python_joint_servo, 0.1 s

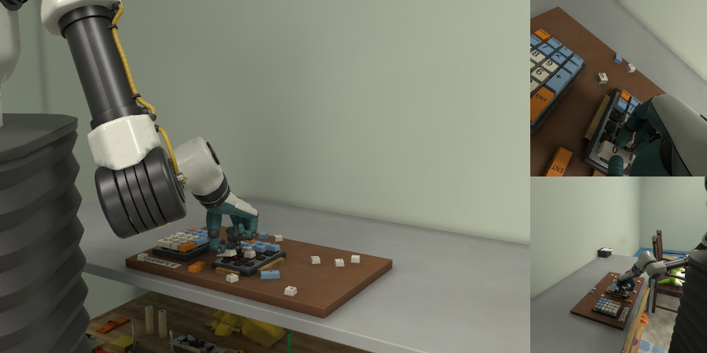R joints -29 21 115 -9 -58 49, 293 -361 51, 0 0 -100, 85 -52 0, 4, tips 18 32 106, 18 58 109, 7 44 72, -10 40 64, -21 39 58. Torso joints 447. Base. Camera -940 -506 485, 97 6 -22, 6 -100 -1
arm.servo_j([-0.499, 0.362, 2.007, -0.158, -1.012, 0.855])
arm.gripper.move(0.004)
arm.move_thumb(0.018, 0.032, 0.106)
arm.move_index(0.018, 0.058, 0.109)
arm.move_middle(0.007, 0.044, 0.072)
arm.move_ring(-0.010, 0.040, 0.064)
arm.move_little(-0.021, 0.039, 0.058)
torso.move(0.447)
base.move(0.000, 0.000, 0.000)

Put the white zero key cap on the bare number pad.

arm.servo_j([-0.491, 0.348, 1.984, -0.168, -0.997, 0.854])
arm.gripper.move(0.003)
arm.move_index(0.019, 0.056, 0.108)
arm.move_little(-0.022, 0.039, 0.059)
